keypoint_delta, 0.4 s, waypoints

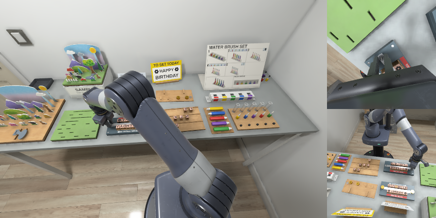R -304 648 405, 0 100 0, 30 0 95, 16. Base. Camera 685, 0 78 62, 100 0 0

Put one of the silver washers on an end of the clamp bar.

R500500500497500490504500513
